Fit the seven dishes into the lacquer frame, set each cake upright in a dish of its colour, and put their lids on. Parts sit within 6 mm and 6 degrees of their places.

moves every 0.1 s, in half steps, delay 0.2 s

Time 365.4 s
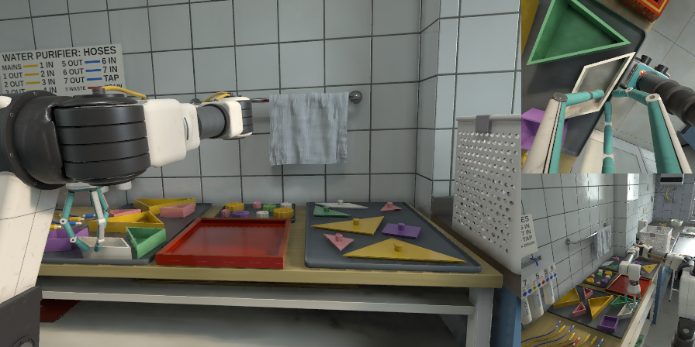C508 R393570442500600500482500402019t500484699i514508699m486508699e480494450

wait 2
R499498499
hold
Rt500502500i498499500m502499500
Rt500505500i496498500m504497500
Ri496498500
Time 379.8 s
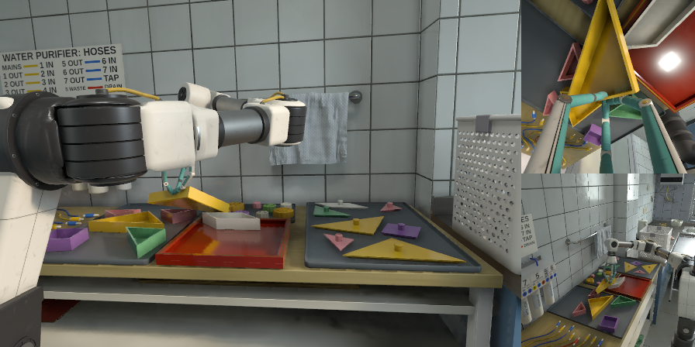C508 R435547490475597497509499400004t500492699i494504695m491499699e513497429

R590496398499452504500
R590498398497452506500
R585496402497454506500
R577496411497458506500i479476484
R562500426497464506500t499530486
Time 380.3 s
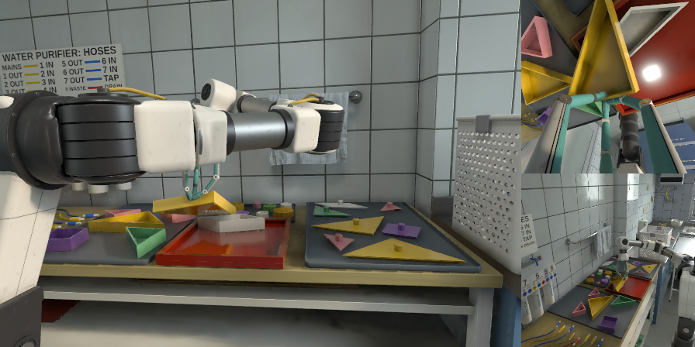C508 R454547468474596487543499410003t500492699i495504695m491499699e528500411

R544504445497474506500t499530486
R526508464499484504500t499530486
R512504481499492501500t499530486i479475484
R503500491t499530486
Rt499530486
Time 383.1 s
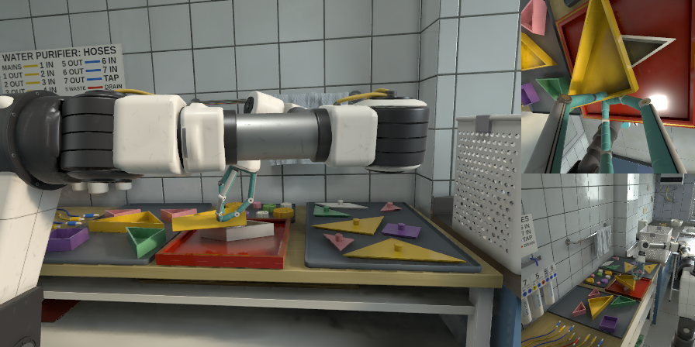C508 R474558453462591514557535425003t500491699i495503695m491499699e542502363

R520510500506500503500t499530486
Rt499530486
Rt499530486
Rt499530486i481473483
Rt499530486
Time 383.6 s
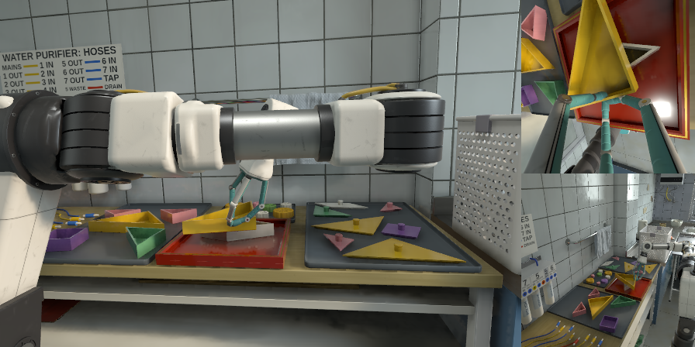C508 R479561453460590518556540427003t500492699i495503695m491499699e542501358

Rt499530486
Rt498530486
Rt498530486
R499498499500498500500t498530486i481473484
R501498499500494500500t498530486
R507498501500488500500t498530486
R514498503500480500500t498530486
R520498505500474500500t498530486
R521498507501470499500t498530486
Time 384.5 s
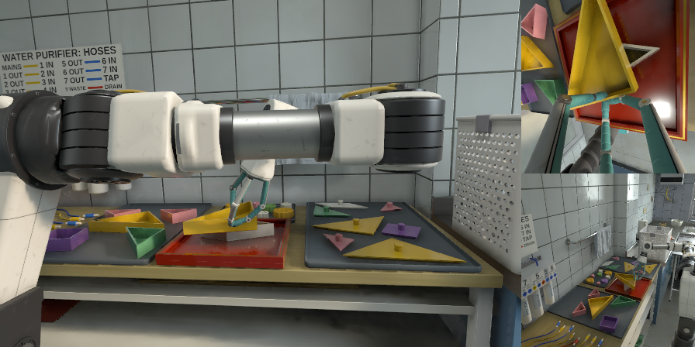C508 R480561453459590516559540430003t500492699i495503695m491499699e542502359

R521498507501468499500t498530486
R521498507500468500500t498530486
R520498505500472500500t498530486
R514498505500478500500t498530486
R509498503500486500500t498530486
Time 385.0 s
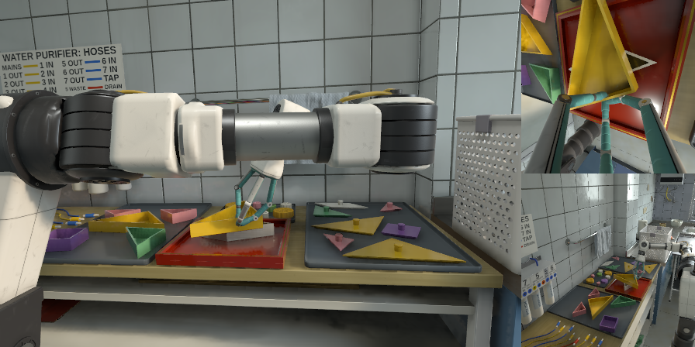C508 R485561454456590507573540444003t500491699i495503695m491498699e542503364

Rt498530486
Rt498530486
Rt498530486
Rt498530486
Rt498530486
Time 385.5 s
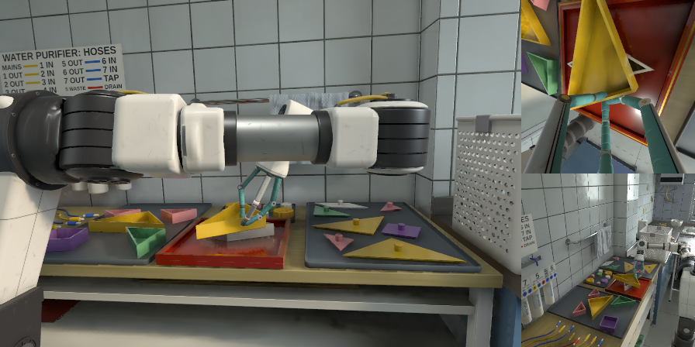C508 R487561454455589503577540450003t500491699i495503695m491499699e542503366

Rt499523490i483484489m530488485
R496498499500502497500t500508497i495493497m510496496
R496498499498504496500t500499500i501500500m499500500
R494496497496510493500t500499500i501500500m499501500
R494496497493516490500t500499500i502500500m499501500
R494494497488524486500t500499500i502500500m499501500
R493494496487532482500t500495500i507502501m497504500
R491494497484536479500t500491499i514504502m495507500
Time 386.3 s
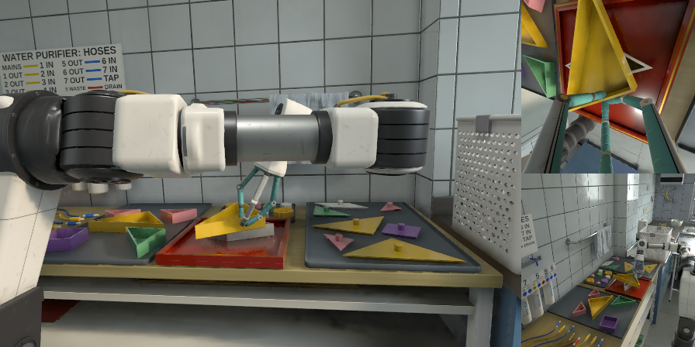C508 R487561454460591504575535444007t500488700i497505696m488499699e542503367

R490492496485538478500t500494500i514504503m496507500
R489492497488538478500t500499500i510502502m498505500
R490492496488540478500i505501501e496492527
R490492496488540478500i503500501
R490488499491538478500
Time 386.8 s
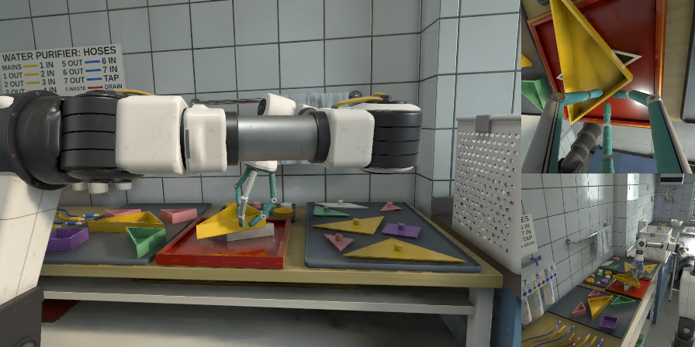C508 R486560454474597502561518423023t500481699i513509699m484508699e541503373

R493464499494528483500m500501500
R493438499497520492500
R489432503496532496500
R482442510493552496500
R476466519490576496500
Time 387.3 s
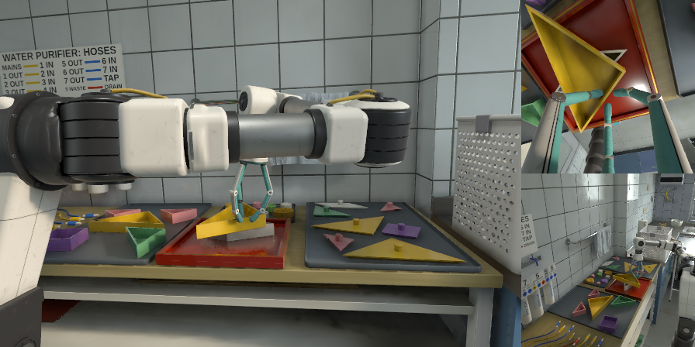C508 R486554454486599502544508410024t500482699i516509700m484509699e540501379

R472482523489590495500
R471494525489600495500e488494541
R468498525489604495500e488488538
R468498525490606496500e485492541
R468498525491606495500e484496543
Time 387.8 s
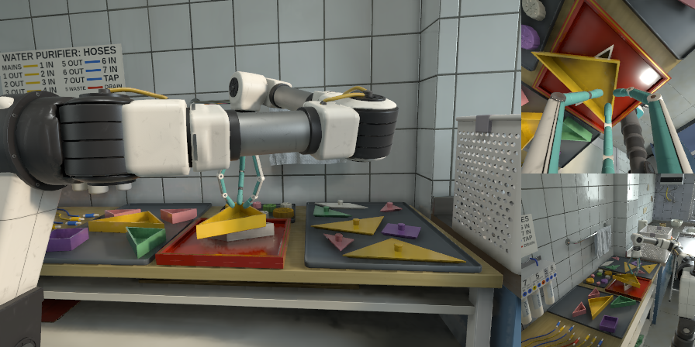C508 R482549458490600501487500401024t500482699i516509700m484509699e538499389

R469498526491604495500e485494539
R469498526493604493500e484494540
R469498523494606494500
R468498525494606494500
R469498526497606494500
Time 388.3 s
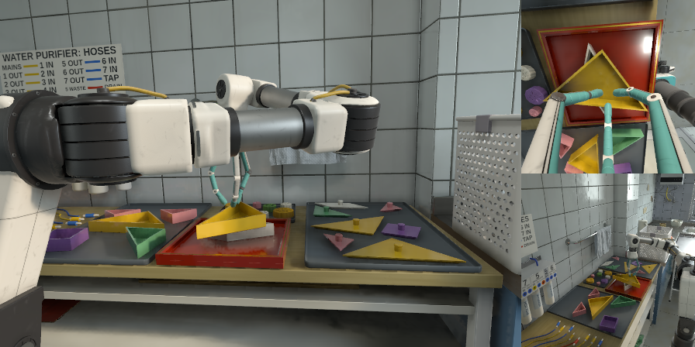C508 R476549464495600500422496437024t500482699i516509700m484509699e534498399

R469498526497604494500
R471498522497596494500
R474498519498584496500
R481502515498566496500
R486506509500548497500
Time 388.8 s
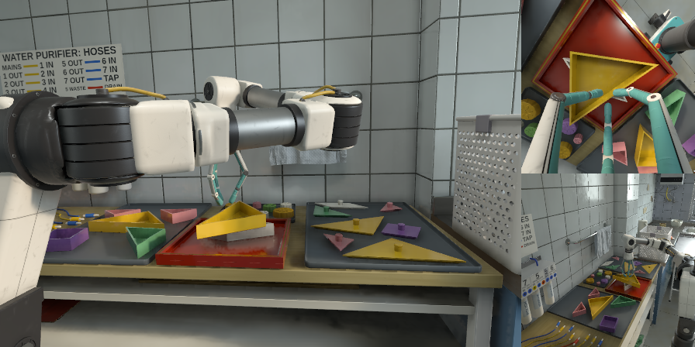C508 R470549470499600500400499507024t500482699i516509700m484509699e530497408

R490508504501528499500
hold
hold
hold
hold
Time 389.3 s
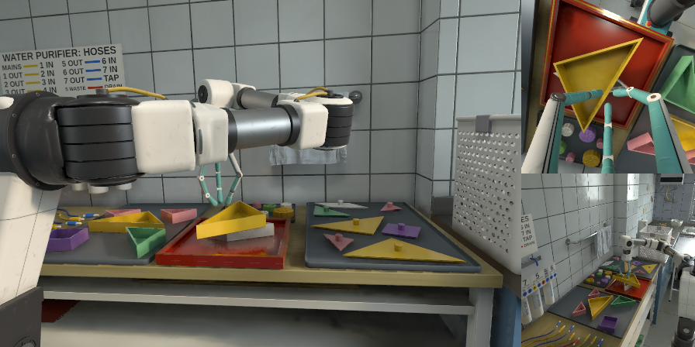C508 R468550472500600500406500534024t500482699i516509700m484509699e529497410

R499506499e503498494
R497518500
R496534499
R496544499500498500500
R497542497
R499534499
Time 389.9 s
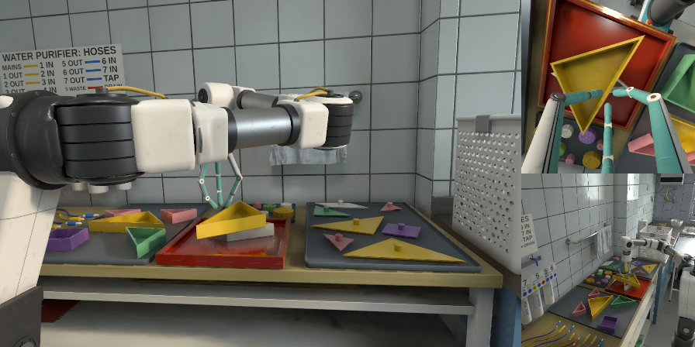C508 R468554472500600500406500533024t500482699i516509700m484509699e529498409

R499520499500500500500
hold
hold
R497498497
hold
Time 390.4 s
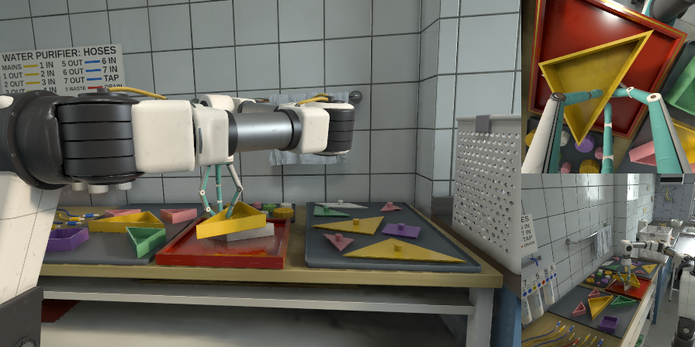C508 R468560472500600500406500533024t500482699i516509700m484509699e529500409

hold
Rt500505500i495498500m504498500
hold
Rt500505500i495497500m504498500
Rt500505500i496497500m504498500
Rt500505500i495497500m504498500
Rt500505500i495497500m504498500
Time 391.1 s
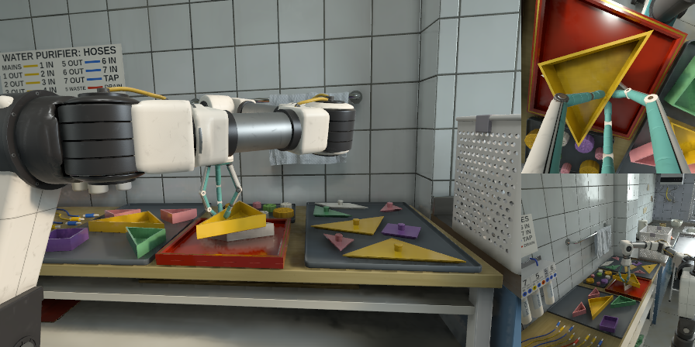C508 R468560472500600500406500533013t500488699i511506700m488507699e529500409

Rt500499500i495497499m504498500
Rt500499500i494496499m504497500
Rt500508497i491494496m507495497
Rt500521492i479487489m519488490
Rt500530487i467480480m531482481
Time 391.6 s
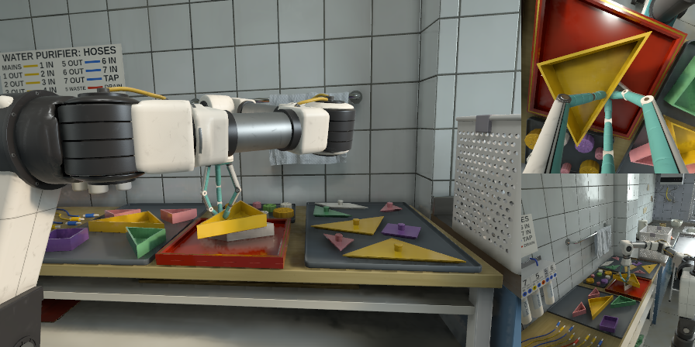C508 R468560472500600500406500533004t500489700i505504700m493504700e529500409

Rt500530486i465478478m533480480
R497492497
R497488497
R499478499i466478478
R499466499
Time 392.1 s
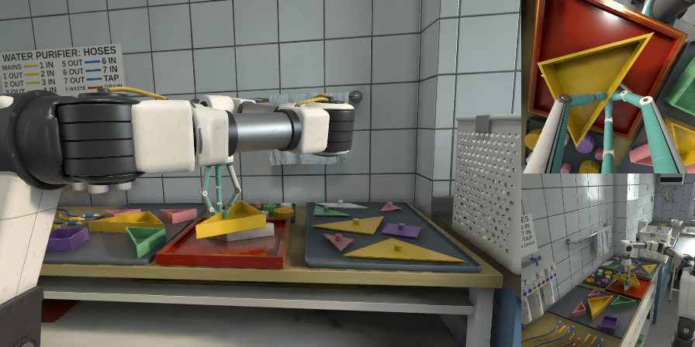C508 R468560472500600500406500533000t500493698i503504699m496504698e529500409

R497460500
R496460499
R496468499
R497478497
hold
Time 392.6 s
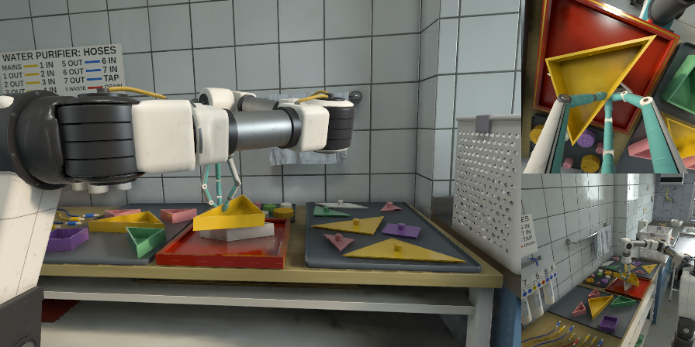C508 R468554472500600500406500533000t500492699i502504699m495504698e529498409

hold
hold
R497494492500494497500
R498496482500484497500
R499496466500466497500
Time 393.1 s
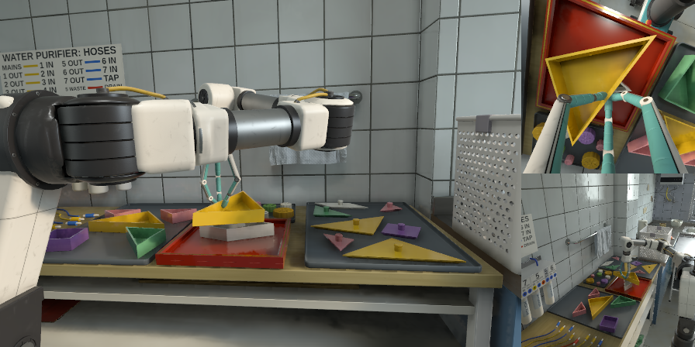C508 R468553472500600500406500533000t500492699i502504699m495504698e529498409

R502494452501450499500
R503494439500436500500
R503494431500428500500
R504496426500422497500
R503496425500420497500e528496441
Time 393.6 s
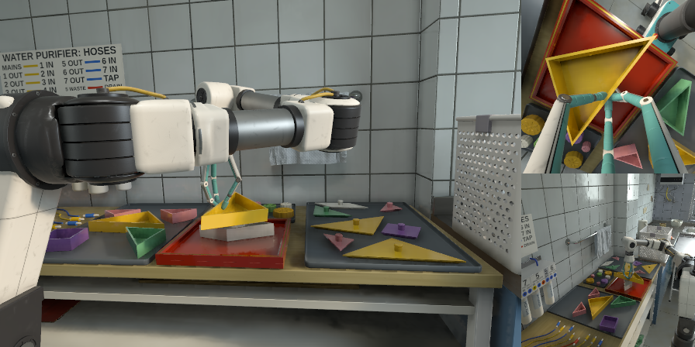C508 R469552464500600501400500502000t500492699i502504699m495504698e532498403

R503494425500420497500e527500443
R503494425501420499500e524500440
R501496426500420497500e524502440
R501494426500420497500e523500439
R501494424500420497500
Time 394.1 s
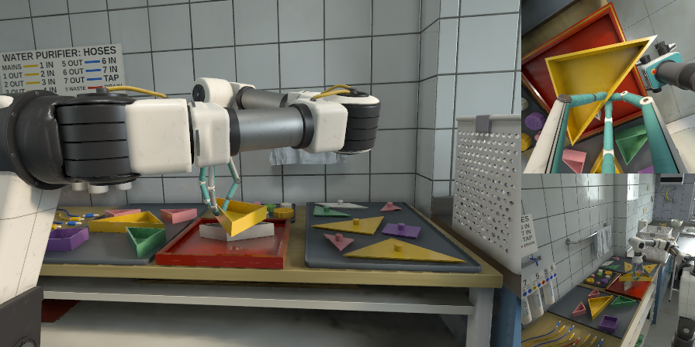C508 R470552448500600502415501447000t500492699i502505699m495504698e537498392

R503496425500422497500
R503496428500422497500
R503496428500422497500
R501506429501426499500
R501518438501434499500
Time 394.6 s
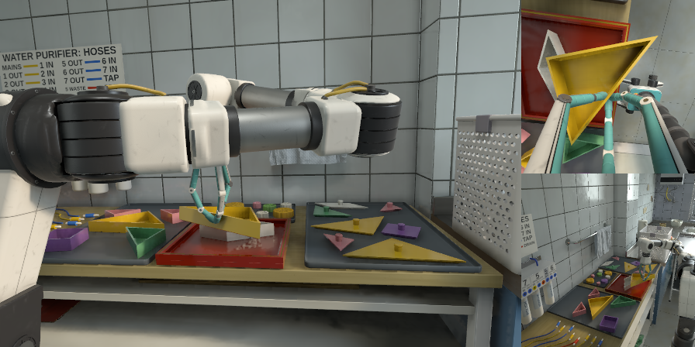C508 R471552433501600502458502409000t500492699i502505699m495504698e540498380

R499536458501456499500
R500548480501476499500
R499548501504492498500
R500536517507498498500
R501518525510500498500
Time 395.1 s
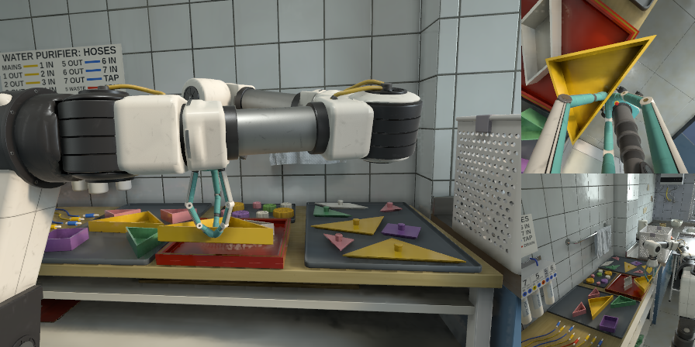C508 R471559424501600503493503400000t500492699i502504699m495504698e542500371

R501506528511500497500
R501498528511500497500
R501496525511500497500
R499496518
R499496510506500500500
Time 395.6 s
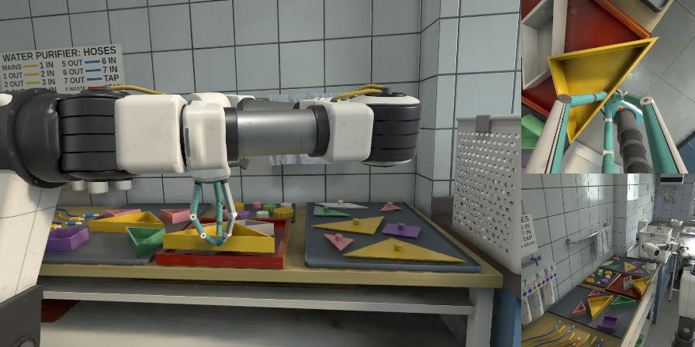C508 R472563430502600509494509401000t500492699i502505699m495504698e541501372

hold
R497496500503500500500
hold
hold
hold
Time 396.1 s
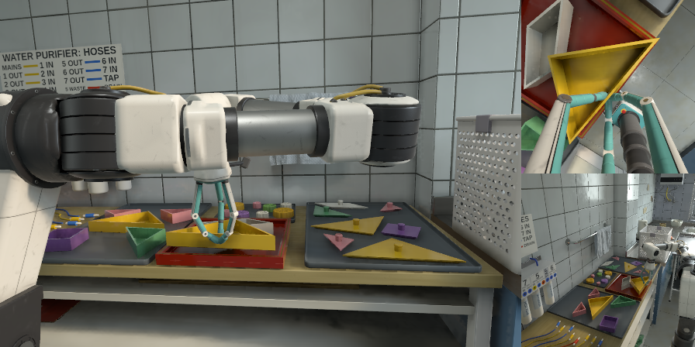C508 R472563432503599512494512401000t500492699i502505699m495504698e541501372

hold
R497496500
R497496506503498500500
R499496507503496500500
R499496507503494500500
R497498497503494500500
R496498490503494500500
R495498487
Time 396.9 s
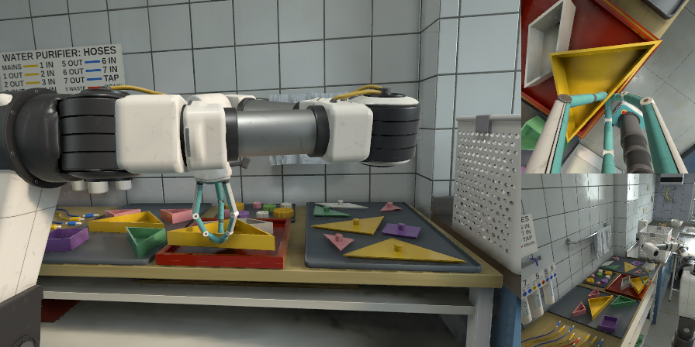C508 R472563433502599513496513401000t500492699i502505699m495503698e541501372

R496498490501496499500
R497496494501498499500
hold
hold
R499500499503496500500
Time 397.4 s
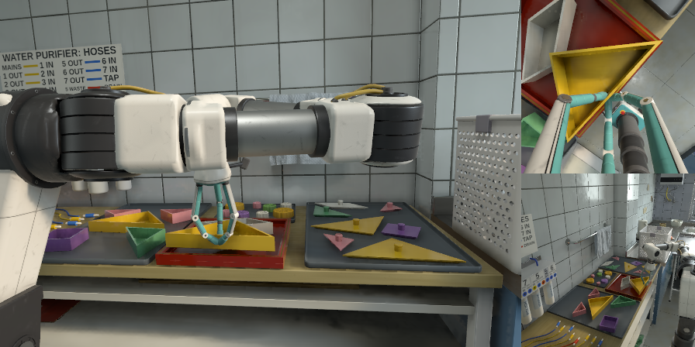C508 R472564432502599513499513401000t500492699i502505699m495503698e542501371

R499506499503492500500
R500514497
R498522496500494500500
R497522497
R496518499
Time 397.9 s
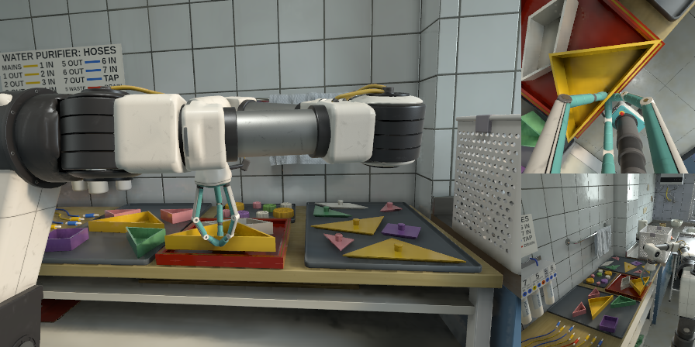C508 R472566432502599514502514401000t500492699i502505699m495503698e542501369

R497508500
hold
hold
hold
R497498497t500523490i475483485m525485486
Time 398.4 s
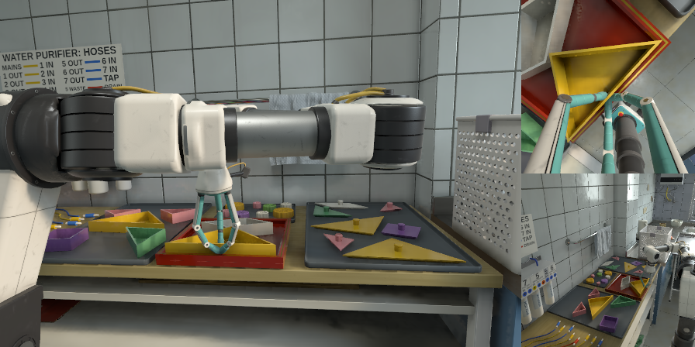C508 R472569432501599514503514401000t500492699i502505699m495503698e542502369

Rt500508497i491494496m509495496
Rt500499500i501500500m499500500
Rt500499500i501500500m499501500
Rt500499500i501501500m499501500
Rt500498500i502501500m499501500
Rt500495500i507503500m496502500
Rt500494500i511503500m495503500
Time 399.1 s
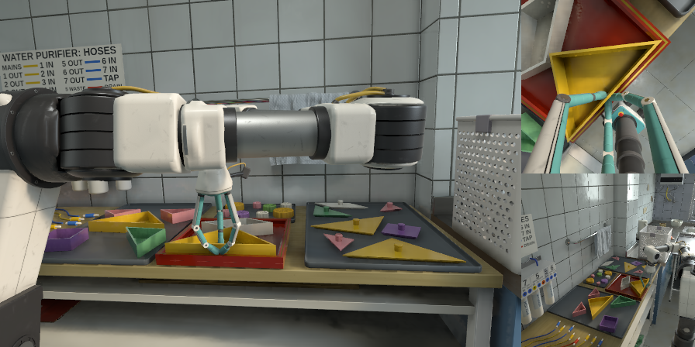C508 R472569432501599514503514401006t500489699i504506699m492505699e542502369

Rt500497500
Ri504500501m497501501
R497496500m498501501
R497490500m498501501
R496480499m498501501
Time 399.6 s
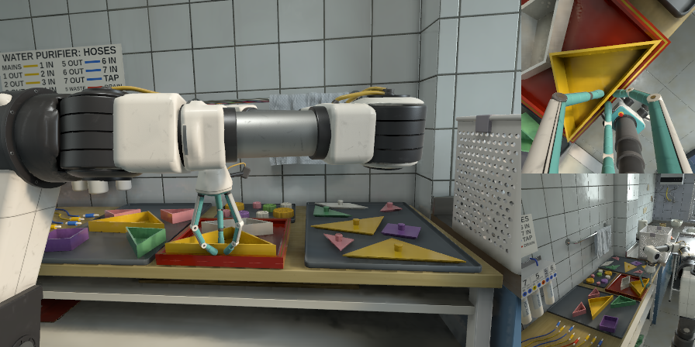C508 R472569432501599514503514401018t500484699i513509699m487507699e542502369

R497458497m499500500
R497442500500496500500
R503436517498476496500m501500500
R508442535496452493500
R512462551496428490500
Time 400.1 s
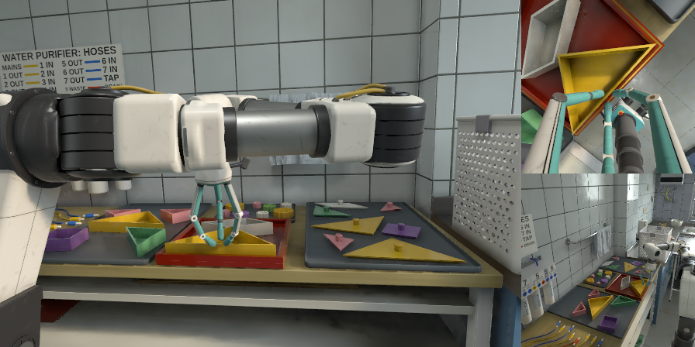C508 R473561432501599514507514401019t500484699i514508700m486508700e542500370

R514478561494412489500e497494533
R516492565494406489500
R517496569494402489500
R517498569496402490500
R519498567494402492500
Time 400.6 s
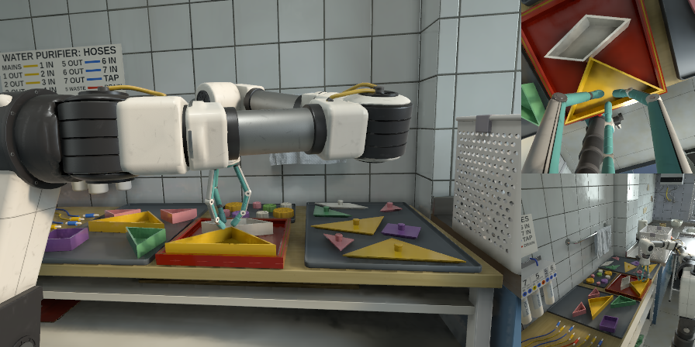C508 R476556445501600510563507422019t500484699i514508700m486508700e540500380

R519496567496402493500
R519496567496400493500
R519498567496400493500
R517498566496400493500e487496540
R517498569496402496500
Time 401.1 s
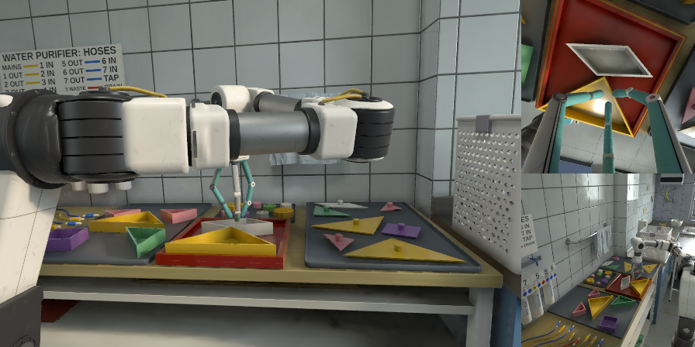C508 R481556459500600506599501483019t500484699i514508700m487508700e538501389

R517496569496402496500
R516496568496402496500
R517498566497402497500
R515500559496412499500
R514502552497422500500
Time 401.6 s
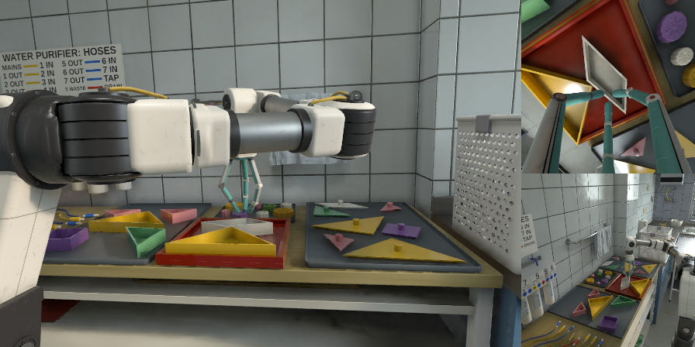C508 R485556474500600502586499552019t500484699i514508700m487508700e534501400

R508508538499442499500
R506514525500460500500
R502514513500478500500
hold
R497502500501496499500
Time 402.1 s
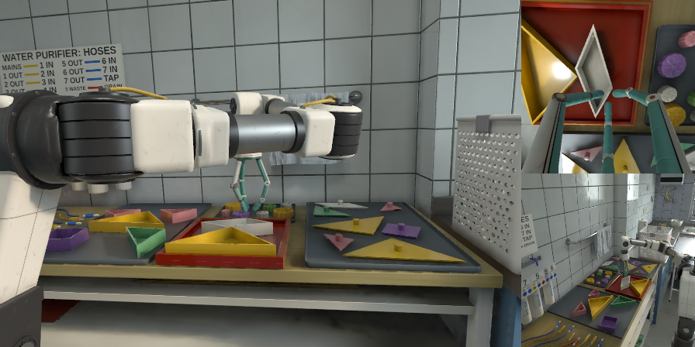C508 R488559482499600500558501581019t500484699i514508700m487508700e531502405

hold
hold
hold
R499506499
R499516499
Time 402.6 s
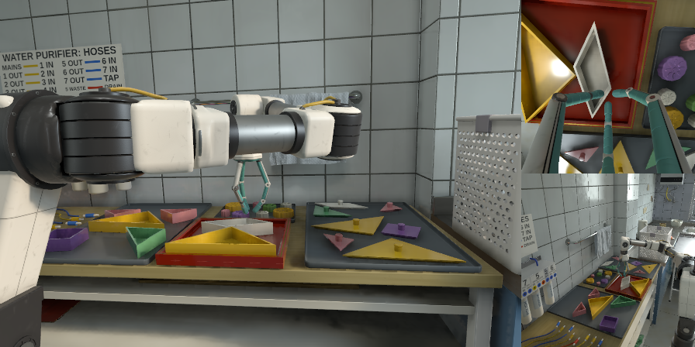C508 R488560482500600500556500583019t500484699i514508700m487508700e531502405

R499532499
R497542500500502500500
R497542500
R499534499
R499518499
